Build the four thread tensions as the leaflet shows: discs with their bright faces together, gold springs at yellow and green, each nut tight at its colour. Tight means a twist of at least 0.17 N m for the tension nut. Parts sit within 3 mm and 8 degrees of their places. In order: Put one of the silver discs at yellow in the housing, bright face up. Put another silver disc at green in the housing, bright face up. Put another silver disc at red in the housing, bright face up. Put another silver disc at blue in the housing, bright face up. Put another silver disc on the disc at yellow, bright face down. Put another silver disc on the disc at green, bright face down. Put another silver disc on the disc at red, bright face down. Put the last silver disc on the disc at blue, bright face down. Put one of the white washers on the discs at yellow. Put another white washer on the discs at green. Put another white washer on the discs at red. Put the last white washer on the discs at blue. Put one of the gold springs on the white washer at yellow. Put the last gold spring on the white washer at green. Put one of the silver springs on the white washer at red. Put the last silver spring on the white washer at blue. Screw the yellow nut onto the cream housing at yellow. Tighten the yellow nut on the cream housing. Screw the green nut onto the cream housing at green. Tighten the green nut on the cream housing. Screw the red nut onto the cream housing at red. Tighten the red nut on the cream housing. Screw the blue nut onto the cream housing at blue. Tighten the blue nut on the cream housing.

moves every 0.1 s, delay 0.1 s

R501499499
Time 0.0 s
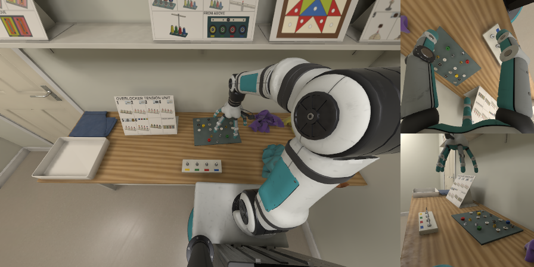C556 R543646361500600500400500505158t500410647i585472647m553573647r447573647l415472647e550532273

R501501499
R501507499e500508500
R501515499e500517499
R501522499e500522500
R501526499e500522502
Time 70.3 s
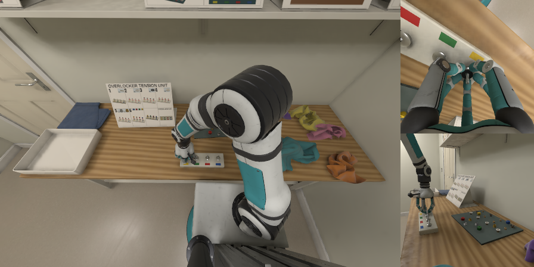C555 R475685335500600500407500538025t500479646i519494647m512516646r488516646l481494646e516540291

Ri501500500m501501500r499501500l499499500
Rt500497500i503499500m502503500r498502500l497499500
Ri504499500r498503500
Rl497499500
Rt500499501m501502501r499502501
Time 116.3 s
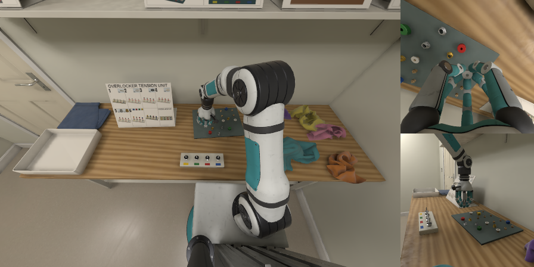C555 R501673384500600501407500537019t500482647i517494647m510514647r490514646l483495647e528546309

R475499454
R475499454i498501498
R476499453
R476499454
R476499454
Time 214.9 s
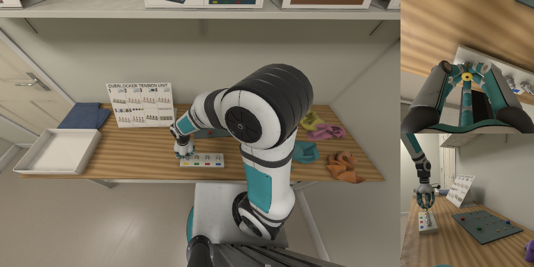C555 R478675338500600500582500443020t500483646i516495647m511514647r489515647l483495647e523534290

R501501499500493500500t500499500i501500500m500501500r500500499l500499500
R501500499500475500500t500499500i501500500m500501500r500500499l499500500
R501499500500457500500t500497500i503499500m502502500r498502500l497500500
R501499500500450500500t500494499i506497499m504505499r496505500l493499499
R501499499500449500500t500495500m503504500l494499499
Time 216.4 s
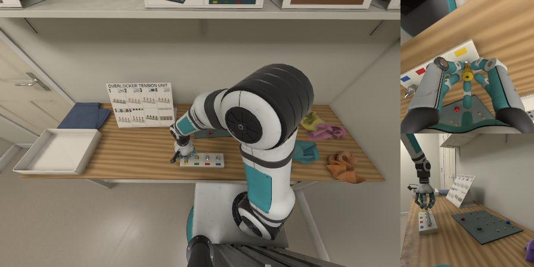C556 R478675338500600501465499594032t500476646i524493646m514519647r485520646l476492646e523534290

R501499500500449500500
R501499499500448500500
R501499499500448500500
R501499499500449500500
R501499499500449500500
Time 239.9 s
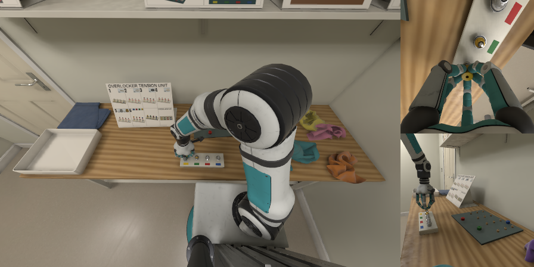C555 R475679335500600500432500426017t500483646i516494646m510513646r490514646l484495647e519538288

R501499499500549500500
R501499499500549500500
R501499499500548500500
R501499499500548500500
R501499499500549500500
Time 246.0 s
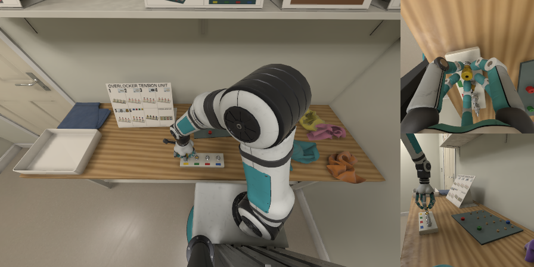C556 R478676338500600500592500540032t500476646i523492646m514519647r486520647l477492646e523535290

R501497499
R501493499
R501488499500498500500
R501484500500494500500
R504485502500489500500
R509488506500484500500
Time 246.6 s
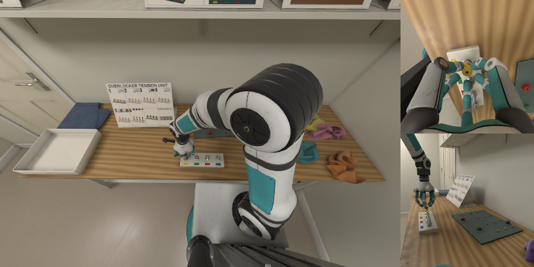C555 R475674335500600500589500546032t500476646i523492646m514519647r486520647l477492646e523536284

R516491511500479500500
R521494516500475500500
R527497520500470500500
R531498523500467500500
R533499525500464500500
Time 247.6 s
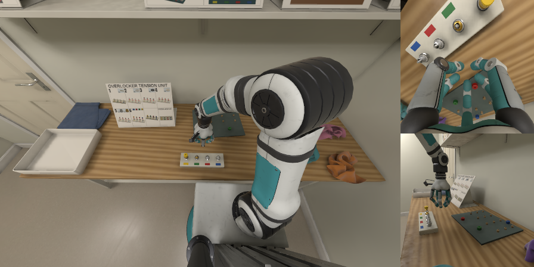C555 R503670358499600500487500599032t500476646i523492646m514519647r486520647l477492646e532536292

R531499523500458499500
R531499523500458500500
R531499522501459500500
R532499523501459500500
R532499524500458499500
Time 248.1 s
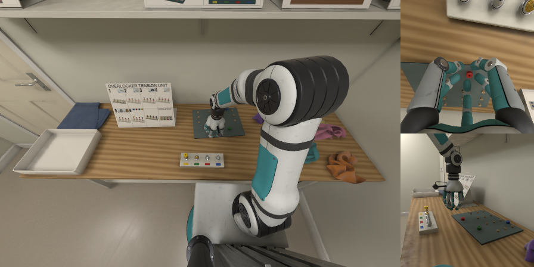C555 R520670371499600500421499561032t500476646i523492646m514519647r486520647l477492646e537539299

R533500524500459499500
R533500524501461500500
R534499525501463500500
R532500523501466499500
R528502520501470499500
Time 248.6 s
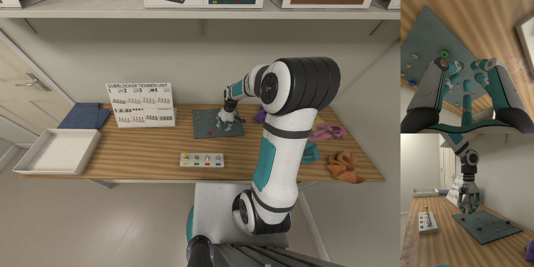C555 R538671386499600500400499491032t500476646i523492646m514519647r486520647l477492646e542543308

R523504516500474500500
R517506512500478500500
R512507508501483500500
R506507503501489500500
R503505500500494500500
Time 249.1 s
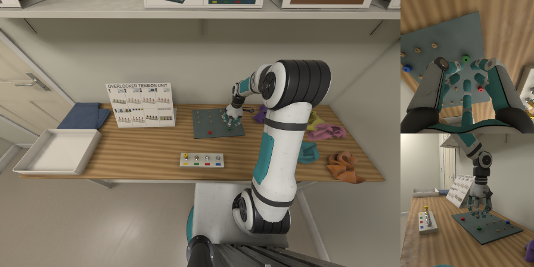C555 R547674393499600500413499451032t500476646i523492646m514519647r486520647l477492646e545547314

R501502500
R501501500
hold
hold
hold
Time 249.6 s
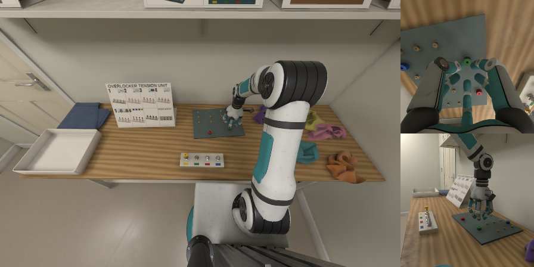C555 R547676393500600500415499448032t500476646i523492646m514519647r486520647l477492646e545548315

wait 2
R501503499
R501508499
R501515499
R501521499
R500523499
R500522499
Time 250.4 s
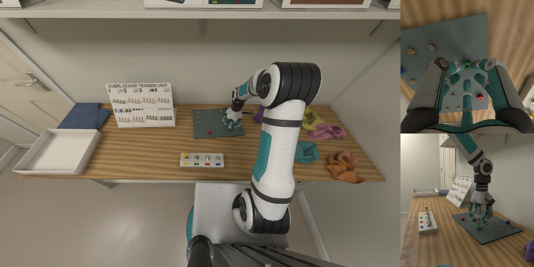C555 R547684393500600499415499448032t500476646i523492646m514519647r486520647l477492646e546552319

R501517499
R501511499
R501506499
R501503499
hold
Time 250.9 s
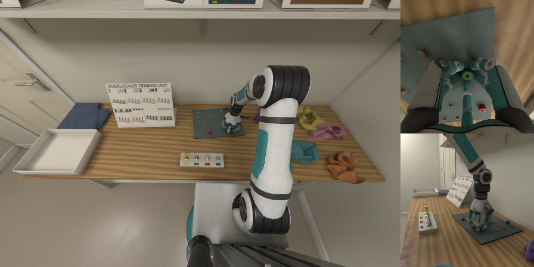C555 R547691393500600499415499448032t500476646i523492646m514519647r486520647l477492646e546555323

hold
Ri499500500m499499500r501499500l501500500
Rt500504500i496501500m497496500r503496500l504501500
hold
Ri496502500m497496500r503496500l504502500
Rt500504500i496502500m497496500r503496500l505502500
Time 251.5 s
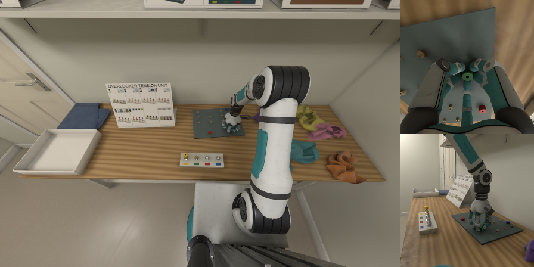C555 R547691393500600500415499448024t500480646i520493646m512516647r488516647l480493647e546555323

Ri496502500m497496500r503496500
Rt500504501i495501500m497496500r503496500l505501500
Rt500499500i497501500m500500499r500500499l500500499
Rt500504498i495502497m496494496r504494496l506502497
Rt500508495i489503493m492489492r508489492l512504493
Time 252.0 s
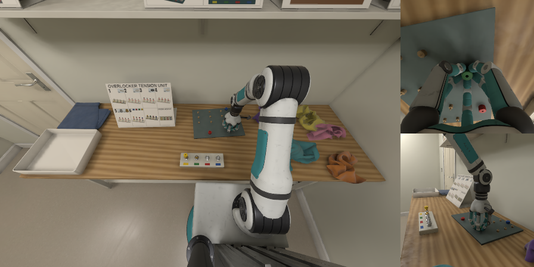C555 R547691393500600500415499448020t500481647i517495647m510514647r490514647l483494647e546555323

R500499499t500511494i485505491m490486491r510486491l516505491
R500497499
R501496499i487504492m491488492r509488492
R501494499
R501492499
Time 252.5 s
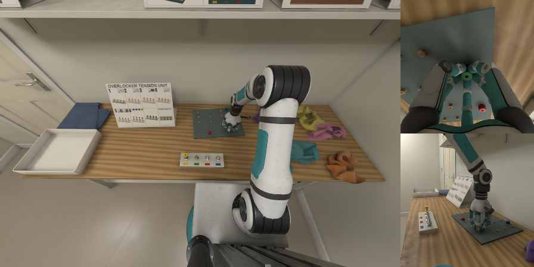C555 R547689393500600500415499448017t500482646i516495646m509513646r490513646l484495646e546554322

R500491499
R501492499
R501495499
hold
hold
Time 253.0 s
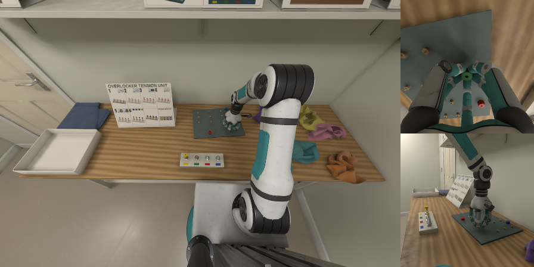C555 R547687393500600500415499448017t500482646i516495646m509513646r490513646l484495646e546553320

R500494499500499500500
R500489499501497500500
R500480498501495500500
R498473495500494500500
R492470490499492500500
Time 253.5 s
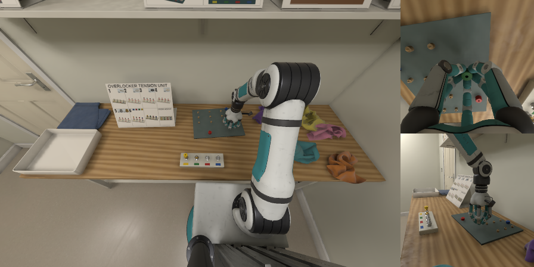C555 R547679392500600500418500442017t500482646i516495646m509513646r490513646l484495646e545549315

R485472484499491500500
R478480477500489500500
R472490470500488500500
R467496466500487500500
R465498463500487500500
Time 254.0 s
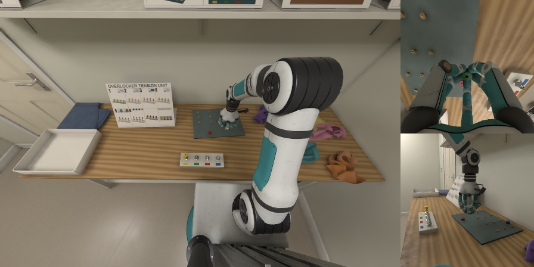C555 R533670379500600500433500426017t500482646i516495646m509513646r490513646l484495646e540540303

R465499462499486501500
R465500462499486501500
R464500462500486501500
R464499462500486501500
R464499462499487500500
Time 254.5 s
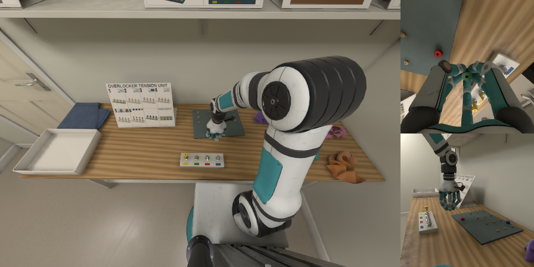C555 R513670358500600500455500411017t500482646i516495646m509513646r490513646l484495646e535535290

R465499463499488500500
R465499464500489501500
R467500465500490501500t500511494m491489493r508488492l516504491
R473502470499492501500
R479503477499493501500
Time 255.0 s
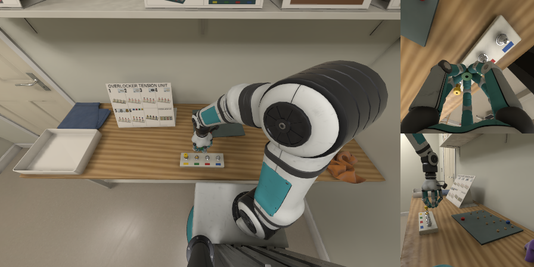C555 R499668342501600500473500404017t500482646i516495646m509513646r490513646l484495646e535530283

R485505485500495501500
R491505491500497501500
R497504496
R500502498
R501501499
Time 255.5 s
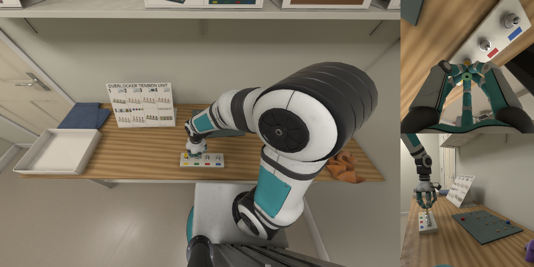C555 R494670337500600500478500402017t500482646i516495646m509513647r490513646l484495646e533530283

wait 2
R501499500
hold
R501501500
R501503499
R501504499
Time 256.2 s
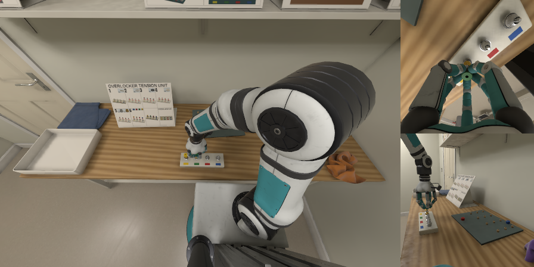C555 R494671338500600500478500402017t500482646i516495646m509513647r490513646l484495646e532531284

R501505499
R502504499
R501503499
hold
R501501500
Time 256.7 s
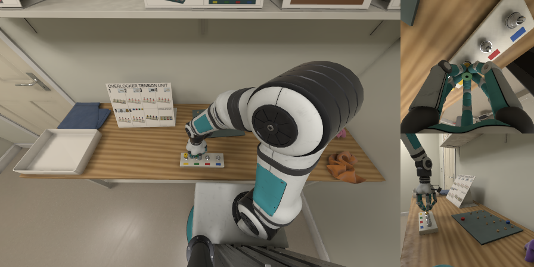C556 R494674337500600500478500402017t500482646i516495646m509513647r490513646l484495646e531531286

R501502500
R501502499
R501502499
R501502499
hold
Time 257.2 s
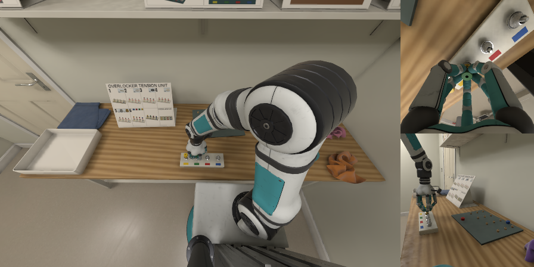C556 R494675337500600500478500402017t500483646i516495646m509513647r490513646l484495646e531532287

R501500500i487503493m492488492
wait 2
R501501500500522500500
R501501500500545500500
R501500500500551500500
R501500500500551500500
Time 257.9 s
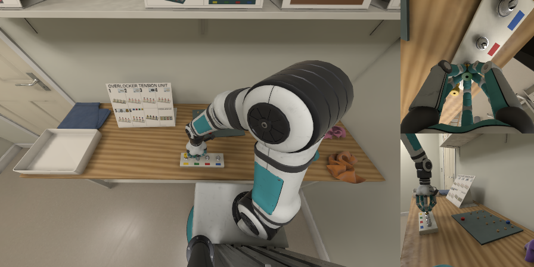C555 R494675338500600500439500420017t500483646i516495646m510513646r491513646l484495646e530532287

R501501499500551500500
R502500499500550500500
R502500499500550500500
R502501499500551500500
R502500499500551500500
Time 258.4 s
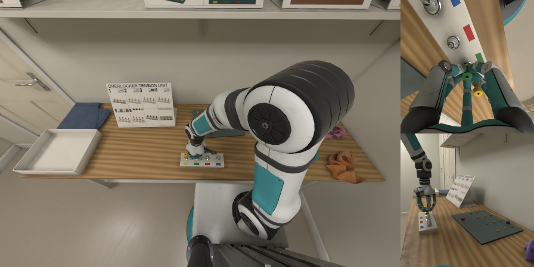C555 R494675338500600501400500504017t500483646i516494646m510513646r491513646l484495646e531532287

R502500499500550500500
R502501499500550500500
R502500499500550500500
R502500499499551500500
R502501499500552500500
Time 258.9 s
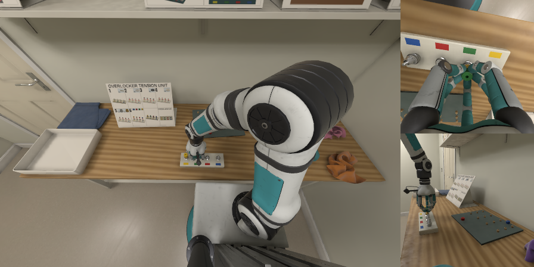C555 R494675338500600501445500584017t500483646i516494646m510513646r491513646l484495646e530532287

R501500499500553500500t499511494i487504493m490489492r507487493l516503491
R501500498500553501500
R501501498500553500500
R501500499500552500500
R501500499500552500500
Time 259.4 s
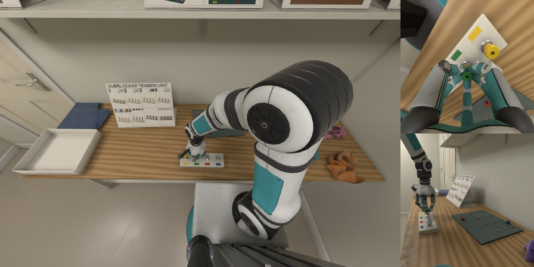C555 R490678335501600500541500591017t500483646i516495646m509513646r490513647l484495646e527535285

R501501499500553500500
R501501499500553500500
R501500499500552501500
R501500499500552501500
R501501499500553500500
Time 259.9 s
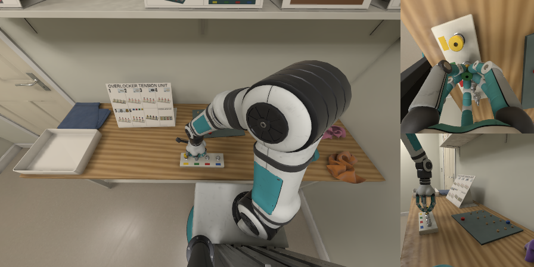C555 R494675338500600500599500514017t500483646i516495646m509513646r490513647l484495646e530532287

R501501499500553500500
R500500499500552500500
R501500499500540500500t500506497i494502497m495494496r504493496l508501496
R501501499500518500500t500499500i499500500m500499500r500499500l500500501
R500501499500503500500i501500500m500501500r500501500l499500500
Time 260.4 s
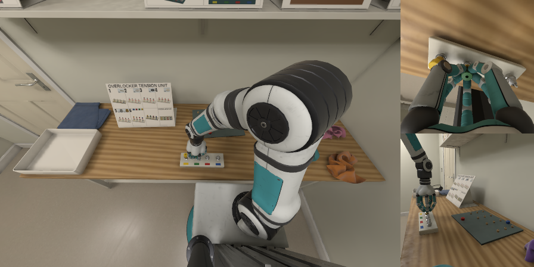C555 R494675338500600500575500434018t500482646i516495646m510513647r490513647l483495646e530532287

R500500499500497500500m500501500r499501500
R501501500500485500500t500500499i501500499l499500499
R501500499500465500500t500499500m500501500r499501500
R501499499500452500500t500495500i504498500m503504500r497504500l495498500
R501499499500449500500t500494500i506497500m505506499r496506499l495498500
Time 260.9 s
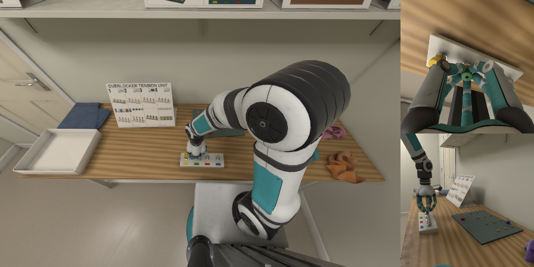C556 R494676337500600499593499464022t500480646i519494646m510516647r489515647l482494646e530532287

R501499500500449501500t500496500m504505499
R500499500500448501500i502499501m502502500r499503500
R501499500500448500500t500500501
R501499499500449500500
R501499499500449500500
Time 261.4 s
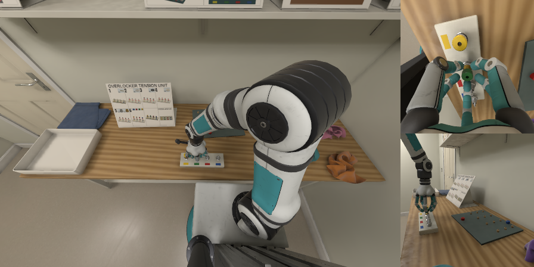C556 R494675338501600500581500558033t500475647i523492647m514520647r486520647l477492646e530532287

R501499499500449500500
R501499500500448500500
R501499500500448500500
R501499500500449501500
R501500499500449500500
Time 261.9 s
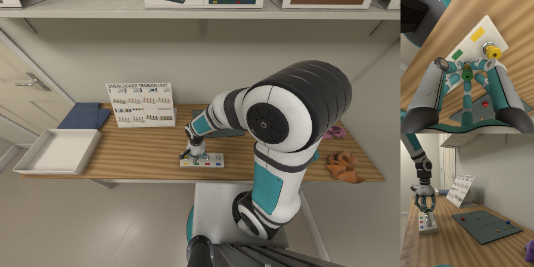C556 R494675338500600500497500600033t500475647i523492647m514520647r486520647l477492646e530532287

R501500499500449500500
R500499499500448500500
R501499500500448500500
R501499499500449500500
R501499499500449500500
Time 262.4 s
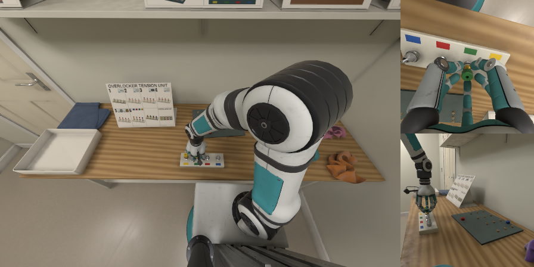C556 R494675338500600500415500552033t500475647i523492647m514520647r486520647l477492646e530532287

R501499499500448500500
R501499500500448500500
R500499500500449500500
R500499499500449500500
R501499499500449500500
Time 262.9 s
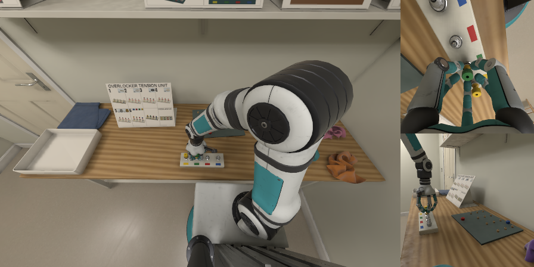C556 R494675338500600500409500458033t500475647i523492647m514520647r486520647l477492646e530532287

R501499499500449500500
R501499500500448500500
R501499500500448500500
R501499499500449501500t500503500i497501500m499498500r501498500l502501500
R501499499500449501500t500506500i495502500m497496500r503496500l504501500
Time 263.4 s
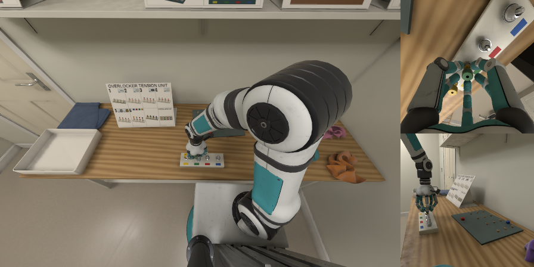C556 R494675338500600500485500401033t500475647i523492647m514520647r486520647l477492646e530532287

R501499500500453500500i495502500m497496500r503496500
R501500500500472500500t500506500i494502500m497496500r503495500l504501500
R501500499t500506500i494502500m497496500r503495500l504502500
Rt500506500i494502500m497496500r503495500l504502500
R501499499t500501499i499501499m500499499r500499499l505502500
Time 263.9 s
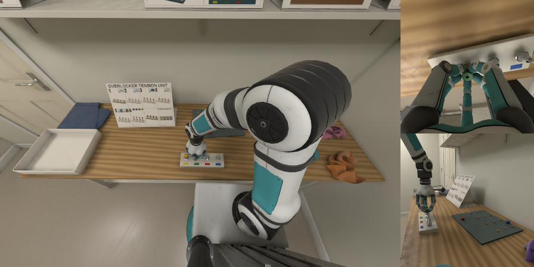C556 R494675338500600499538500408020t500483648i517494648m511515647r489515648l482494647e530532287

R501500499500505500500t500504498i496502498m498497498r502497498l502500499
R501500499500524500500t500508496i490503495m494492496r506492495l507502496
R501499499500543500500t500511494i486505492m492489493r508488493l510503493
R501499499500551500500i486505492m491489493r508488493l511503494
R501499499500552500500t500512494i484506491m490488492r509486492l513504493
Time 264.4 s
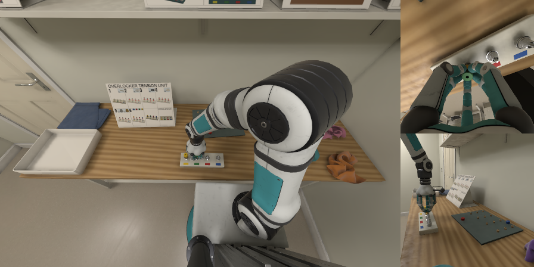C555 R490678335500600499495499400018t500484647i515494647m510514647r490515647l484495646e527535285

R500499499500552500500t500513493i483506490m490487491r510485490l514504492
R500499499500552500500
R500499499500552500500
R500499499500552500500r510486491
R500499499500552500500
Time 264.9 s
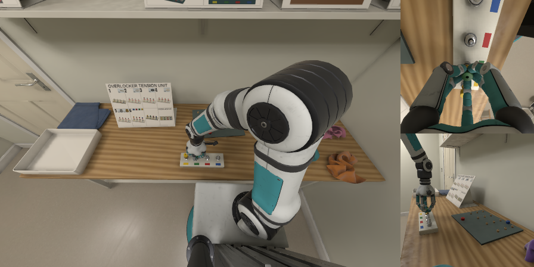C555 R490678335500600500414500450017t500484647i515494647m510513647r490514647l484495646e527535285

R500499500500552500500
R500499500500551500500
R500499500500551500500
R501499500501552500500
R501499500501552500500
